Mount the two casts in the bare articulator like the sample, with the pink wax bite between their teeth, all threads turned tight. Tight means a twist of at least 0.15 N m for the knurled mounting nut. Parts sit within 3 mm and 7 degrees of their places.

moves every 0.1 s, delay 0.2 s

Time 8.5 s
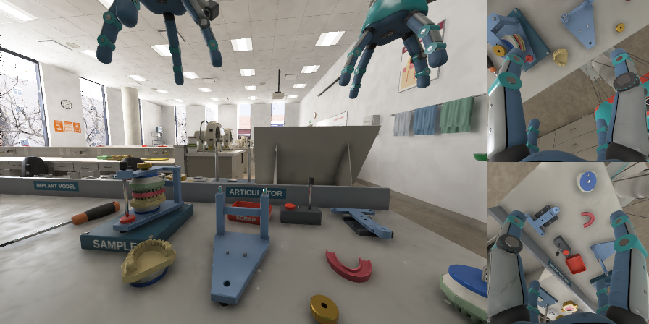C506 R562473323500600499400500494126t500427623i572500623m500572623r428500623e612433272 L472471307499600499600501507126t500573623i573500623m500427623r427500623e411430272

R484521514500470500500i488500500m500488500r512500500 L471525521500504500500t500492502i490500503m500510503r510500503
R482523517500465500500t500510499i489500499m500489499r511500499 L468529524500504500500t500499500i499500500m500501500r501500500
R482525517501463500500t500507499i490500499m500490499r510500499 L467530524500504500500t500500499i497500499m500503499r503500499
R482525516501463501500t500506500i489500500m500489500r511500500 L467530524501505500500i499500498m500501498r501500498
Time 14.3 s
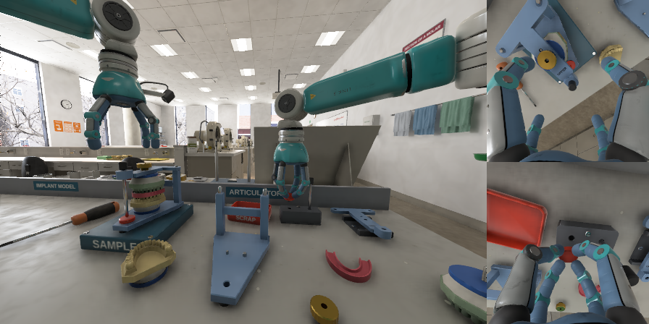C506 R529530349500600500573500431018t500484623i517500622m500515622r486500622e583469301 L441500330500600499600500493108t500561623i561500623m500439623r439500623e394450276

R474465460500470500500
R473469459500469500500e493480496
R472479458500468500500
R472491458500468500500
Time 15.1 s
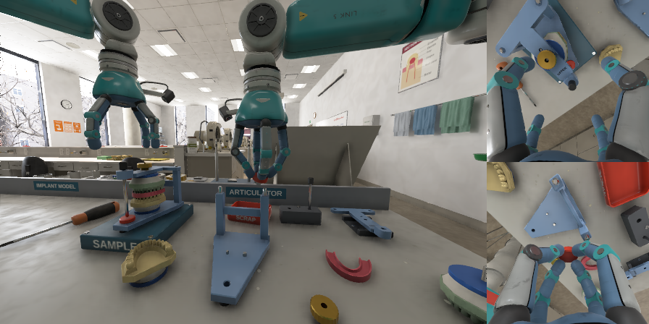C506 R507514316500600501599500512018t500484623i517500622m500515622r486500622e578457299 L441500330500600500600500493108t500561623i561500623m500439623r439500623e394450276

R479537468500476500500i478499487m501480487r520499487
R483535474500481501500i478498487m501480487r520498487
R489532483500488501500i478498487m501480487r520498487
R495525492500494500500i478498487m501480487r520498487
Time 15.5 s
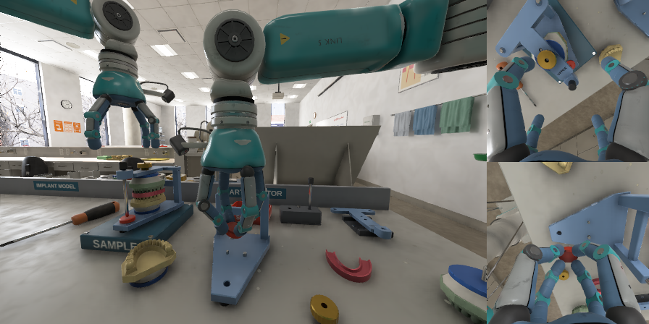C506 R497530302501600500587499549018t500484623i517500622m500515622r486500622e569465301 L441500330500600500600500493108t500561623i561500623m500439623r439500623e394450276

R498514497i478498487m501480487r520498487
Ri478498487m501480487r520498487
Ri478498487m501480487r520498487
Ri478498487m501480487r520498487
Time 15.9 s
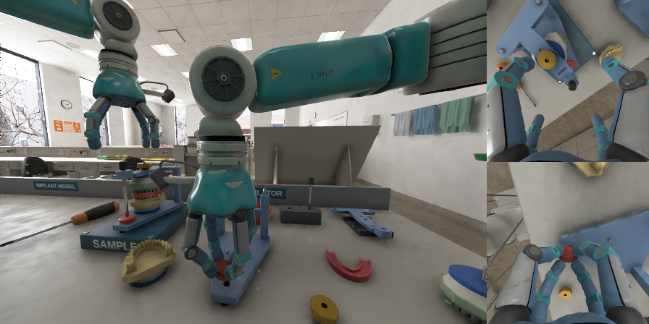C506 R495539299500600500582500557018t500484623i517500622m500515622r486500622e565471302 L441500330500600500600500493108t500561623i561500623m500439623r439500623e394450276

R501499499i478498487m501480487r520498487
R502502501i478498487m501480487r520498487
R503505502i478498487m501480487r520498487
R502505502i478498487m501480487r520498487
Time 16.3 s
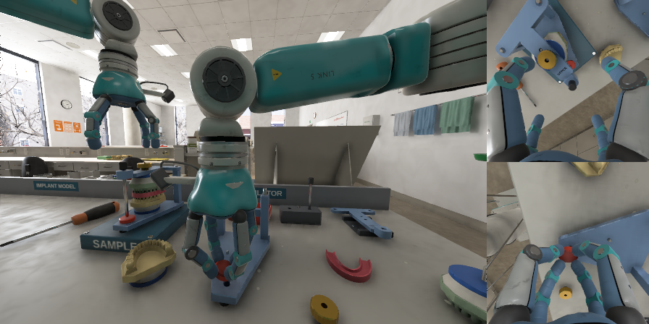C506 R495540299500600500583500556018t500484623i517500622m500515622r486500622e566471302 L441500330500600500600500493108t500561623i561500623m500439623r439500623e394450276

R501504500i478497487m501480487r520497487
R500504499i478497487m501480487r520497487
R500506499i478497487m501480487r520497487
R500508499i478497488m501480488r520497488
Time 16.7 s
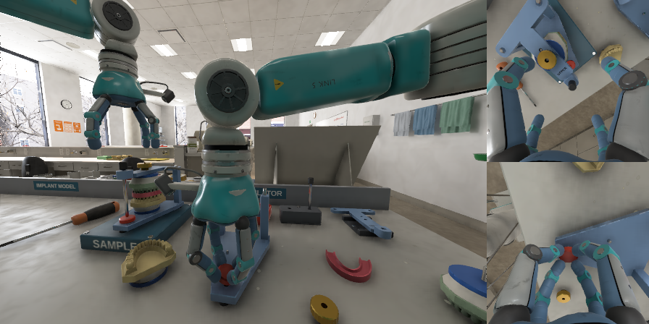C506 R495542300500600500583500556018t500484623i516500622m500515622r486500622e566473302 L441500330500600500600500493108t500561623i561500623m500439623r439500623e394450276

R501508499i479497488m501479487r521497487
R501506499i479497488m501479487r521497487
Ri479497488m501479487r521497487
Ri479497488m501479487r521497487
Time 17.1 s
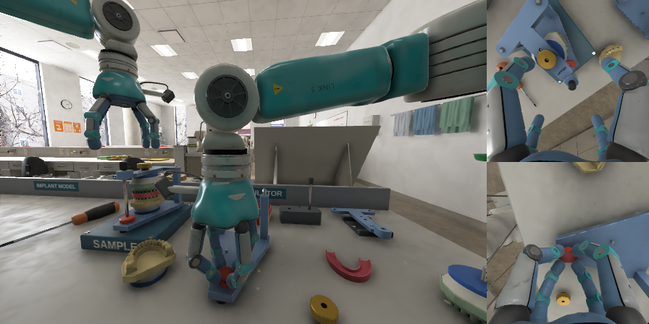C506 R495543300500600500583500556018t500485623i516500622m500516622r485500622e566474302 L441500330500600500600500493108t500561623i561500623m500439623r439500623e394450276

R501506498i479497488m501479487r521497487
Ri479497488m501479488r521497487
Ri479497488m501479488r521497487
Ri479497488m501479488r521497487
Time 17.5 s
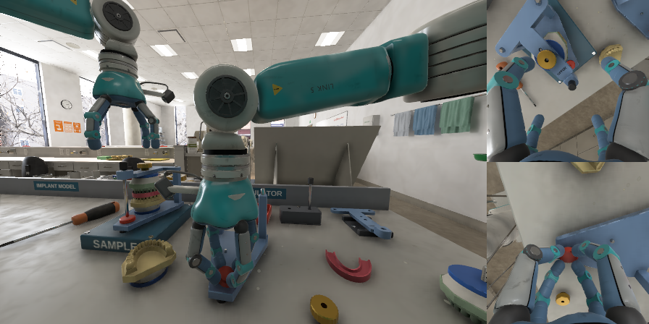C506 R495543300500600500583500556018t500485623i516500622m500516622r485500622e566474302 L441500330500600500600500493108t500561623i561500623m500439623r439500623e394450276

Ri479497488m501479488r521497487
Ri479497488m501479488r521497487
Ri479497488m501479488r521497487
Ri479497488m501479488r521497487
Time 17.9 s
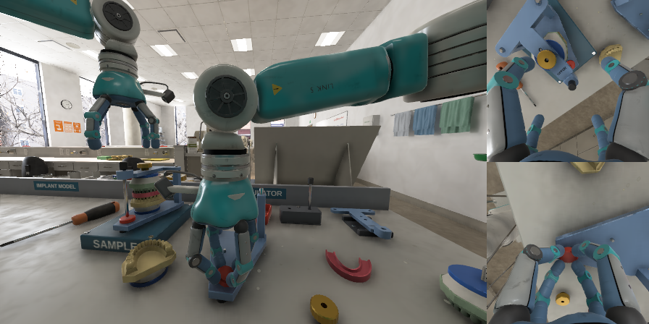C506 R495543300500600500583500556018t500485623i516500622m500516622r485500622e566474302 L441500330500600500600500493108t500561623i561500623m500439623r439500623e394450276

Ri479497488m501479488r521497487
Ri479497488m501479488r521497487
Ri479497488m501479488r521497487
Ri479497488m501479488r521497487
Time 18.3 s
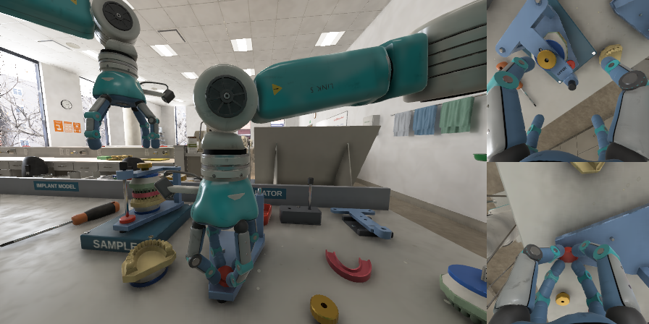C506 R495543300500600501583500556018t500485623i516500622m500516622r485500622e566474302 L441500330500600500600500493108t500561623i561500623m500439623r439500623e394450276

R502505497i479497488m501479488r521497487
R502501497i479497488m501479488r521497487
R501497498i479497488m501479488r521497487
R501493498i479497489m501479488r521497487
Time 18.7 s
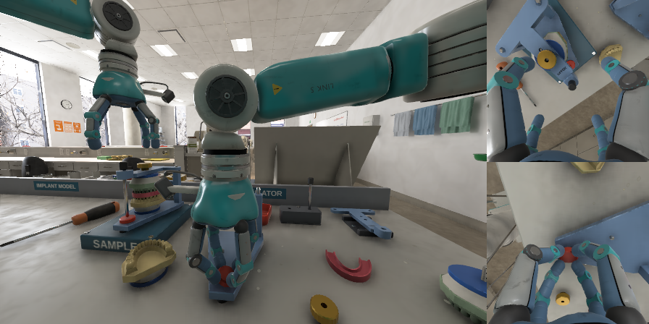C506 R495543300500600500583500556018t500485623i516500622m500516622r485500622e566474302 L441500330500600500600500493108t500561623i561500623m500439623r439500623e394450276

R500491498i479497489m501479488r521497487
R500493499i479497489m501479488r521497487
Ri479497488m501479487r521497487
Ri479497488m501479487r521497487
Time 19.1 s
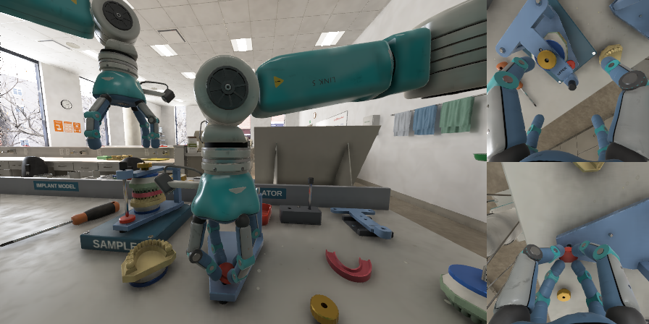C506 R495541299500600500583500556017t500485623i516500622m500516622r485500622e566472302 L441500330500600500600500493108t500561623i561500623m500439623r439500623e394450276

Ri479497488m501479487r521497487
R499499499i479497488m501479487r521497487
R497499501i479497488m501479487r521497487
R496500502i479497488m501479487r521497486
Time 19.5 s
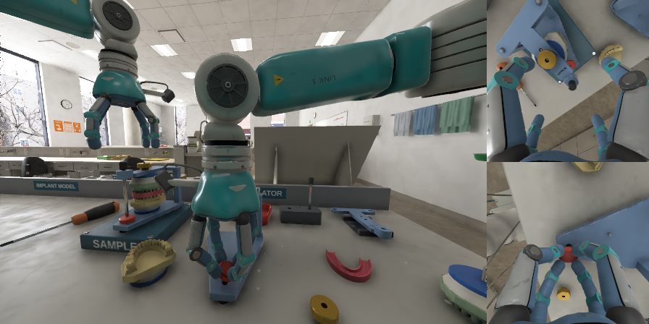C506 R495540300500600500583500556017t500485623i516500622m500516622r485500622e566472302 L441500330500600500600500493108t500561623i561500623m500439623r439500623e394450276

R497502501i479497488m501479487r521497486
R498504500i479497488m501479487r521497486
Ri479497488m501479487r521497486
R499501499i479497488m501479487r521497486
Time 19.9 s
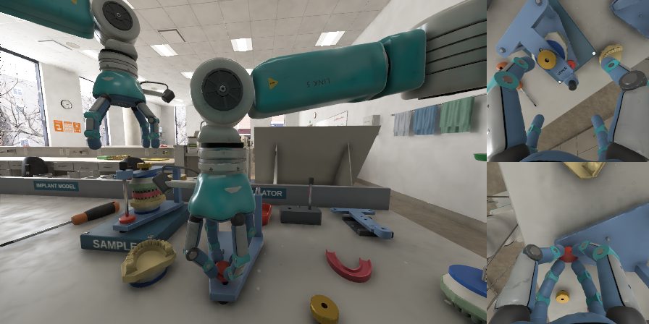C506 R494541300500600500583500556017t500485623i516500622m500516622r485500622e565473302 L441500330500600500600500493108t500561623i561500623m500439623r439500623e394450276

R499501498t500516491i479497488m501479487r521497486
Ri479497488m501479487r521497486
R500501497i479497488m501479487r521497486 L500499499
R501501497i479496488m501479487r521497486
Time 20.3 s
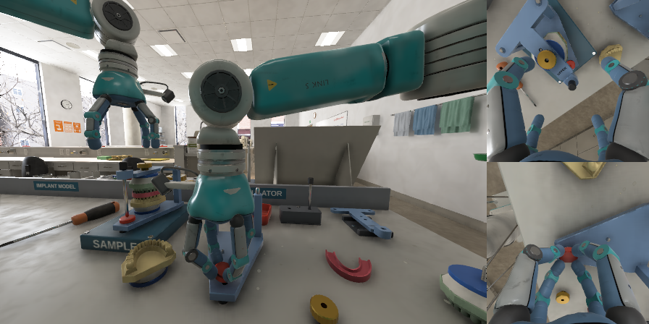C506 R494541300500600500583500556017t500485623i516500622m500516622r485500622e565473302 L441500330500600500600500493108t500561623i561500623m500439623r439500623e394450276

Ri479496488m501479487r521497486
R502501499i479496488m501479487r521497486
Ri479496488m501479487r521497486
R502501500i479496488m501479487r522496486
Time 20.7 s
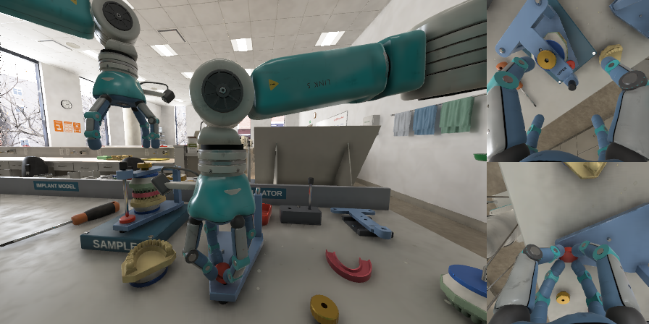C506 R494542300500600500583500556017t500485623i516500622m500516622r485500622e565473302 L441500330500600500600500493108t500561623i561500623m500439623r439500623e394450276

R501501501i479496488m501479487r522496486
Ri479496488m501479487r522496486
R500501501i479496488m501479487r522496486
Ri479496488m501479487r522496486
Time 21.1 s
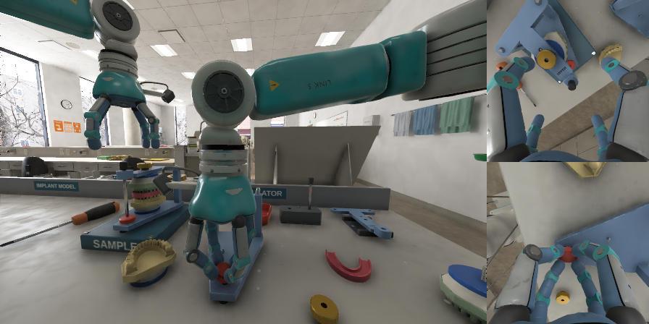C506 R494542300500600500583500556017t500485623i516500622m500516622r485500622e565473302 L441500330500600500600500493108t500561623i561500623m500439623r439500623e394450276

Ri480496488m501479487r522496486
R499501500i480496488m501479487r522496486
R500501500i480496488m501479487r522496486
Ri480496489m501479487r522496486
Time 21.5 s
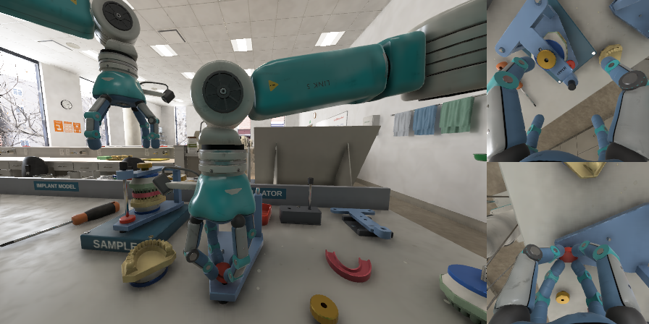C506 R494542300500600500583500556017t500485623i516500622m500516622r485500622e565473302 L441500330500600500600500493108t500561623i561500623m500439623r439500623e394450276

Ri480496489m501479487r522496486
Ri480496489m501479487r522496486
Ri480496489m501479487r522496486
Ri480496489m501479487r522496486
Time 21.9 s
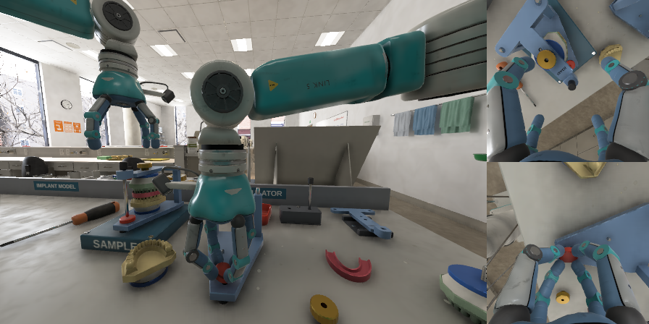C506 R494542300500600500583500556017t500485623i516500622m500516622r485500622e565473302 L441500330500600500600500493108t500561623i561500623m500439623r439500623e394450276

R500502499i480496489m501479487r522496486
R500504499i480496489m501479487r522496486
R500506500i480496489m501479487r522496486
R500508500i480496489m501478487r522496486
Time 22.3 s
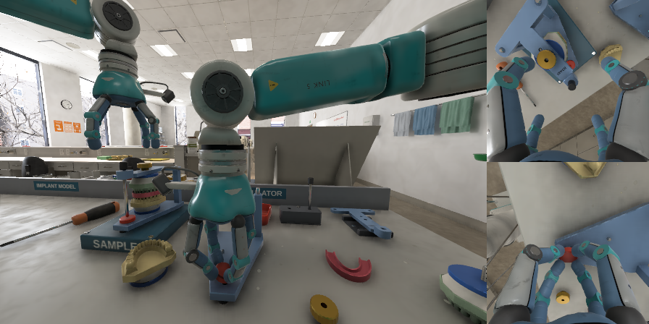C506 R494542300500600500583500556017t500485623i516500622m500516622r485500622e565473302 L441500330500600500600500493108t500561623i561500623m500439623r439500623e394450276

R500509500i480496489m501479487r522496486
Rt500517491i478500488m500478487r521500487
hold
hold
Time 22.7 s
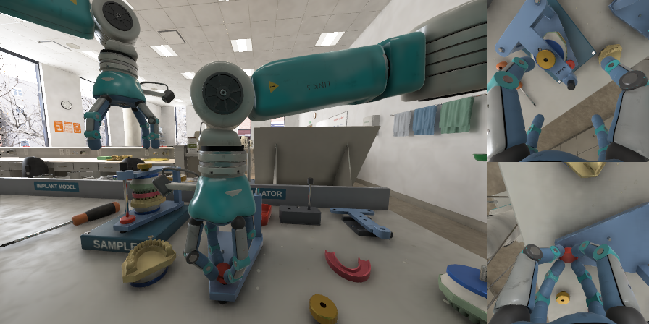C506 R494542301500600500583500556017t500485623i516500622m500516622r485500622e565473302 L441500330500600500600500493108t500561623i561500623m500439623r439500623e393450276

R499505500
R500501500
R500497500e500494500
R500494500e500494499 Le500497498
R500494499
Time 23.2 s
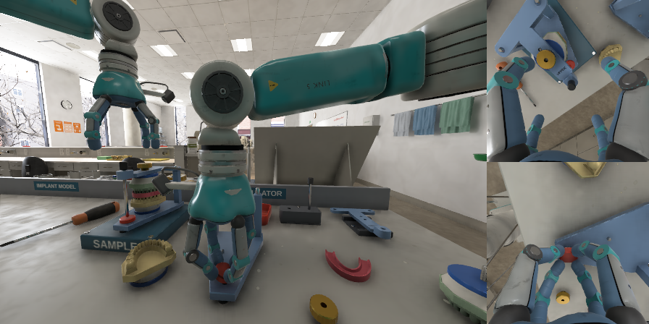C506 R494542300500600500583500556017t500485623i516500622m500516622r485500622e565473302 L441500330500600500600500493108t500561623i561500623m500439623r439500623e394450276

L500498499501501500500
L500499499
L500499499
R500498499500500499500
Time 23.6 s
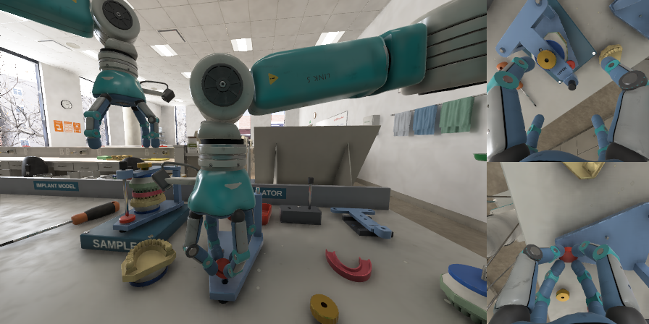C506 R494540300500600500583500556017t500485623i516500622m500516622r485500622e565471302 L441500330500600500600500492108t500561623i561500623m500439623r439500623e394449275

R499499499499500494500
R498500499498500488500
R497500499498500485500
R497499499498500485500
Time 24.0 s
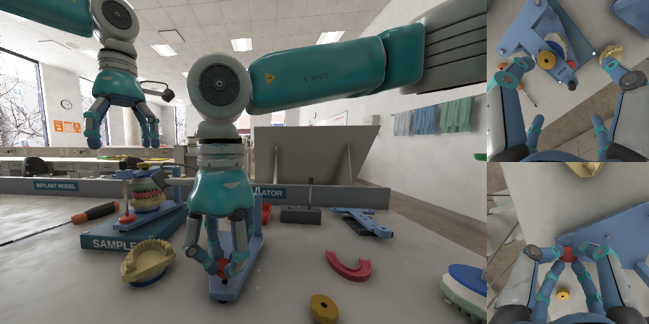C506 R494540300504600499583497556017t500485623i516500622m500516622r485500622e563471302 L441500330500600500600500492108t500561623i561500623m500439623r439500623e394449275

R498500499497500485500
R498500499498500486500
R498500499499500491500
hold
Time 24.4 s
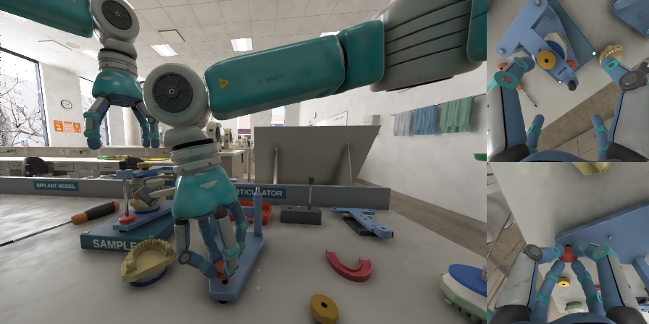C506 R494540300526597495580481557017t500485623i516500622m500516622r485500622e550471300 L441500330500600500600500492108t500561623i561500623m500439623r439500623e394449275

R501499499
hold
hold
hold
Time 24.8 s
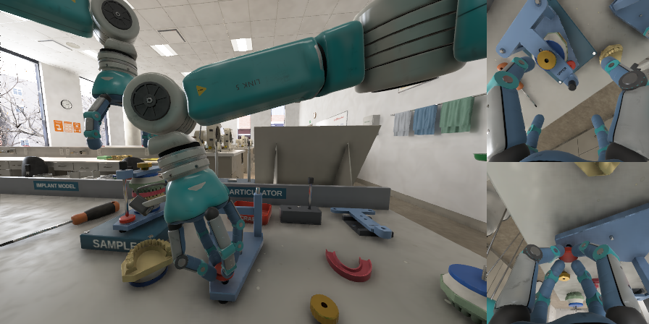C506 R493541300533594494579476557017t500485623i516500622m500516622r485500622e545471298 L441500330500600500600500492108t500561623i561500623m500439623r439500623e394449275

R501500500
R501502500
R500504500
R499505499
R500505499
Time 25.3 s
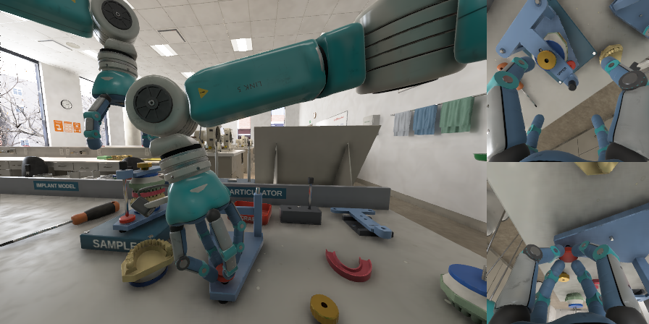C506 R494541300533594494579476557017t500485623i516500622m500516622r485500622e546472298 L441500330500600500600500492108t500561623i561500623m500439623r439500623e394449275

R500503499
hold
hold
R500498499500500502500t500509496i488500494m500488494r511500494
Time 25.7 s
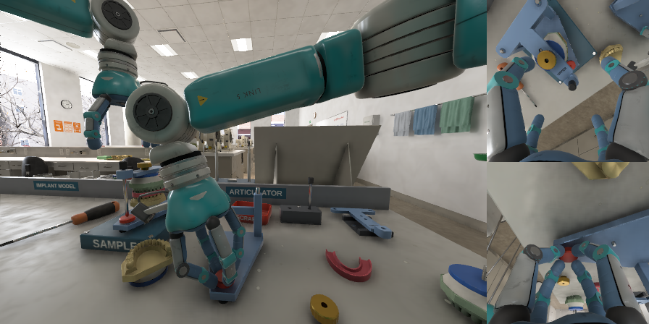C506 R494543300533594494579476557017t500485623i516500622m500516623r485500622e545473298 L441500330500600500600500492108t500561623i561500623m500439623r439500623e394449275

R500497499500500504500t500499500i499500500m500499500r501500500
R501497499501500504500t500498500i501500500m500502500r499500500
R501497499501500504500t500497500i503500500m500503500r497500500
R500496499501500505500t500497500i504500500m500505500r496500500
R501494499501500505500t500493500i508500500m500508500r492500500
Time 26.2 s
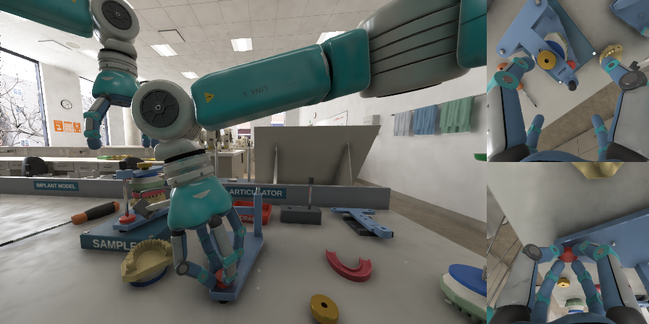C506 R494543300529595495580479557019t500483623i517500623m500516623r484500623e548473299 L441500330500600500600500492108t500561623i561500623m500439623r439500623e394449275

R504489500501501504500t500493500r492500500
R510482501501502504500m500506501 L502500497
R522479502502505504500 L511507488500501500500
R536478504503509504500r498500501 L522515477500503500500
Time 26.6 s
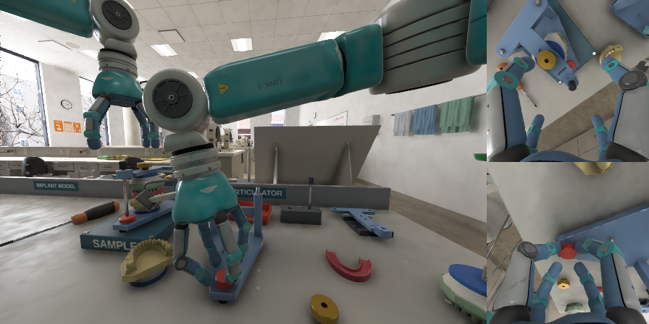C506 R494541300523597496581483556032t500477623i523500623m500522623r478500623e552471300 L441500330500600500600500492108t500561623i561500623m500439623r439500623e394449275

R547480506503512505500m500501500 L530525469500504500500
R553482507503514505500 L533533466500505499500
R556484507502514504500 L530540470500504499500
R557485507502515503500e562486484 L524544475500503500500
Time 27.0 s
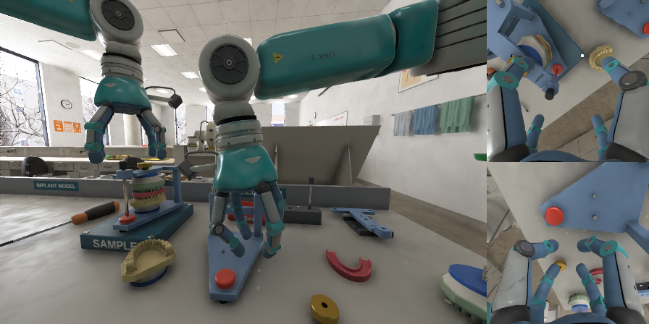C506 R508532302516599497588487545037t500475623i525500623m500525623r474500623e571465301 L449507322500600500599500488108t500561623i561500623m500439623r439500623e394450276

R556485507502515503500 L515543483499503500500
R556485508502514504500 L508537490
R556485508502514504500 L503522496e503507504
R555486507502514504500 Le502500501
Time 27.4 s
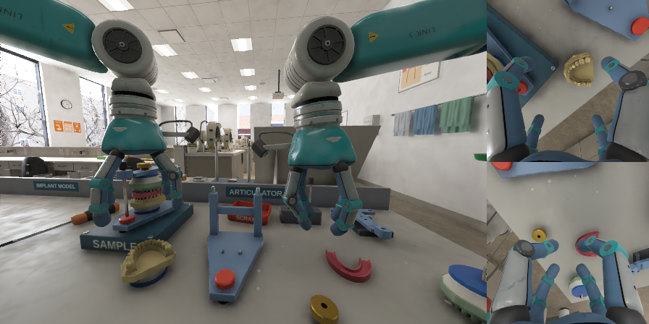C506 R532526306509600498597492525038t500475623i525500623m500526623r474500623e597460295 L459525312500600500599500483108t500561623i561500623m500439623r439500623e396457280

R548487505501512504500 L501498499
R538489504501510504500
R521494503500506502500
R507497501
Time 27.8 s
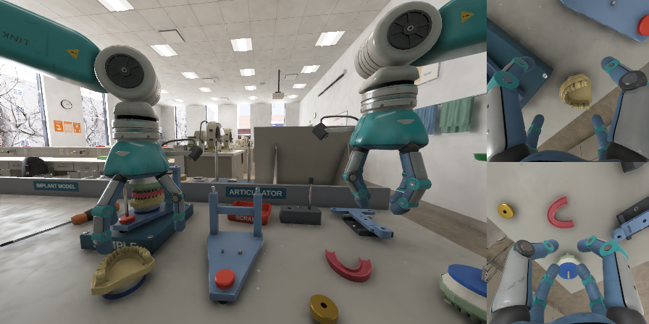C506 R554521309502600500600498505038t500475623i525500623m500526623r474500623e619458281 L460531311500600500598500483108t500561623i561500623m500439623r439500623e397458281

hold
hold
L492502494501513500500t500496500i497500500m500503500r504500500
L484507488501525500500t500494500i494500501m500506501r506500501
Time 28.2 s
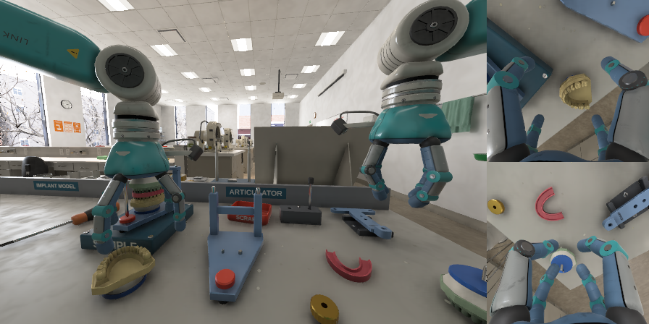C506 R560519310500600499600500499038t500475623i525500623m500526623r474500623e624458276 L460531311500600500598500483108t500561623i561500623m500439623r439500623e397458281

L482516486500528500500t500497500i497500500m500503500r503500500
L486523488500524500500t500496501i494500501m500506501r506500501
L492526493500515500500t500492501i487500501m500513501r513500501
L497523497t500501500i498500500m500502500r502500500
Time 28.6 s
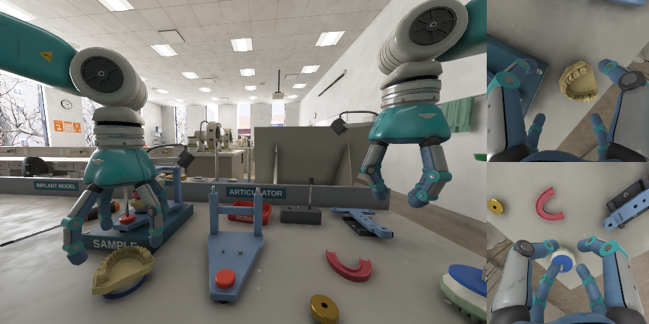C506 R560519310500600499600500500038t500475623i525500623m500526623r474500623e624458276 L456534308500600500592500460101t500557623i558500624m500442624r443500623e392461279

L500513499t500495500i490500500m500510500r510500500
Lt500505499i499500499m500501499r502500499
L500499499
Li497500499m500503499r504500499
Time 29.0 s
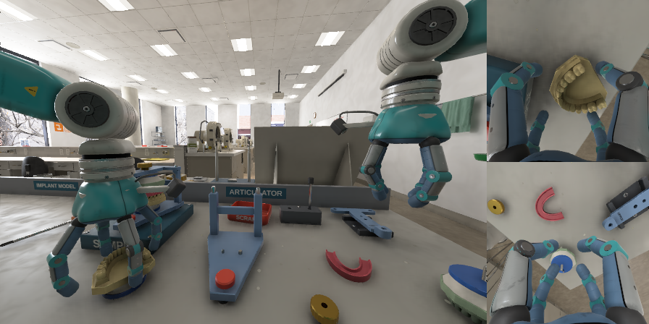C506 R560519310500600499600500500038t500475623i525500623m500526623r474500623e624458276 L453544306500600500583500444090t500554624i550500624m500450624r450500624e390466279

Lr504500500
Li496500500m500504500r505500500
Li495500500m500505500r505500500
Li495500500m500505500r505500500
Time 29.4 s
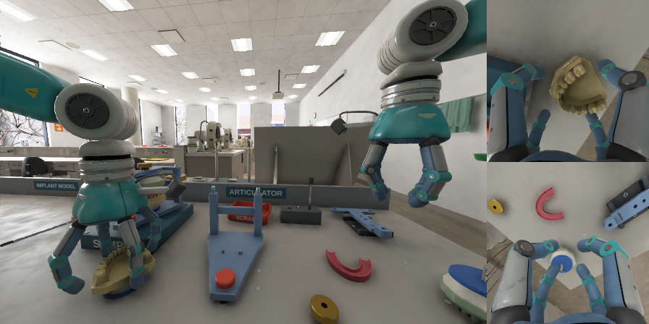C506 R560519310500600500600500500038t500475623i525500623m500526623r474500623e624458276 L453545306500600500583500445089t500557623i546500623m500454623r455500623e390466279

Li495500500m500505500r505500500
Li495500500m500505500r505500500
Li495500500m500505500r505500500
Li495500500m500505500r505500500
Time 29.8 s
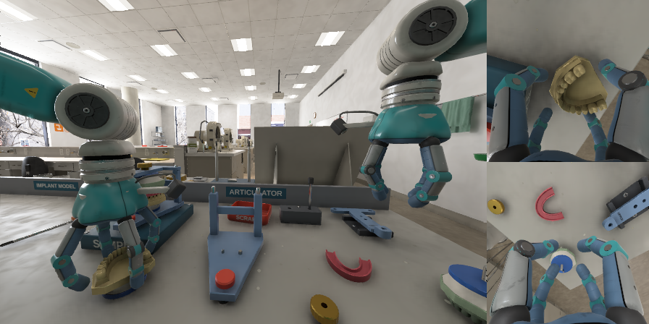C506 R560519310500600499600500500038t500475623i525500623m500526623r474500623e624458276 L453544306500600500583500445084t500557623i541500623m500459623r461500623e390466279

Li495500500m500505500r505500500
Li495500500m500505500r502500500
Li495500500m500505500r499500500
Li499500500m500505500r499500500
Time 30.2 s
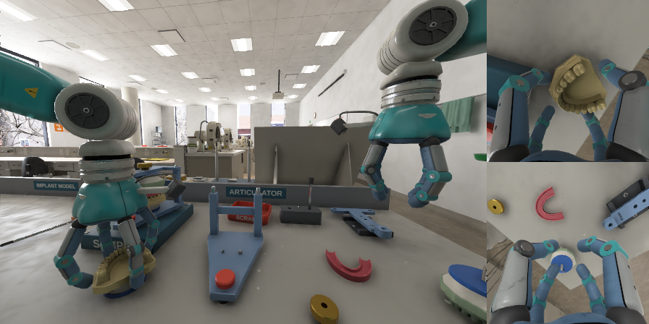C506 R560519310500600499600500500038t500475623i525500623m500526623r474500623e624458276 L453544306500600500583500445079t500557623i536500623m500465623r465500623e390466279

Lm500505500
Lm500505500
Lm500505500
Lm500505500
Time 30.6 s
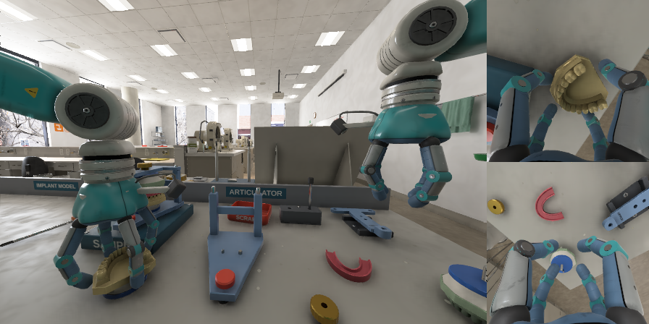C506 R560519310500600499600500500038t500475623i525500623m500526623r474500623e624458276 L453544306500600500583500445073t500557623i534500624m500470623r464500624e390466279

Lm500505500
Lm500506500
Lm500506500
Lm500506500
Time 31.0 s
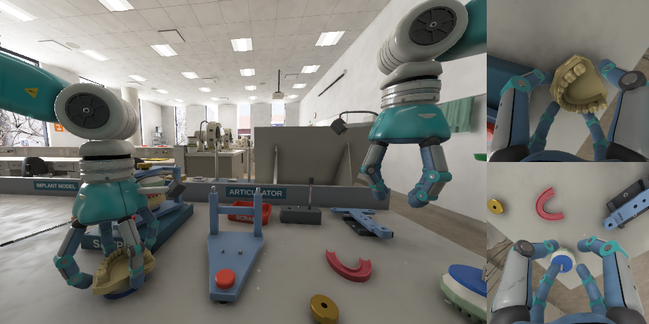C506 R560519310500600499600500500038t500475623i525500623m500526623r474500623e624458276 L453544306500600500583500445069t500557623i535500624m500475623r464500624e390466279

Lm500506500
Lm500506500
Lt500493500i496500499m500504498r504500499
Lt500485500i486500496m500512494r514500496
